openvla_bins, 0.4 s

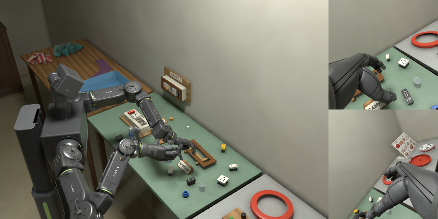R 14 152 1518, 50 -15 85, 83 36 -43, 81, tips 13 -10 103, 18 89 104, 3 90 105, -11 90 102, -24 88 86. L 117 232 1809, 26 92 29, -88 35 -32, 57, tips 12 -5 105, 20 -74 105, 5 -75 105, -8 -34 55, -18 -33 50. Base. Camera 1378, -4 -83 -56

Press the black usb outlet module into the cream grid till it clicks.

128 128 128 128 128 128 255 128 128 128 128 128 128 128 128 128 128 128 128 128 128 128 140 178 143 128 129 130 181 128 128 128 128 128 128 128 128 128 128 128 128 128 128 128 128 128 128
